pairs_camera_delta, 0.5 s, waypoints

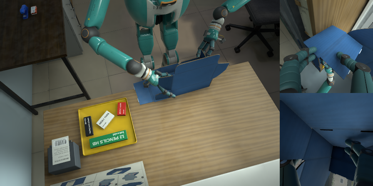R 168 -29 1092, 85 40 34, 7 -72 69, 100, tips 0 -60 145, 12 57 147, -12 58 147. L 336 -190 1115, -33 93 12, 15 18 -97, 54, tips 0 36 145, 12 -33 147, -12 -37 147. Base. Camera 1774, -6 -48 -88

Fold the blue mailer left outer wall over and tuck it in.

R: position x=+0 y=+4 z=+11 rotation rx=-1.5 ry=-0.7 rz=+0.8 grip=+3 thumb thumb_x=+0 thumb_y=+1 thumb_z=+1 index index_x=+0 index_y=+7 index_z=-1 middle middle_x=+0 middle_y=+1 middle_z=+0 | L: position x=-9 y=+8 z=+0 rotation rx=+4.6 ry=+11.8 rz=+1.8 grip=+1 thumb thumb_x=+0 thumb_y=+1 thumb_z=+0 index index_x=+0 index_y=-1 index_z=+0 middle middle_x=+0 middle_y=+3 middle_z=+0 | base forward=+0 left=+0 turn_left=+0.0
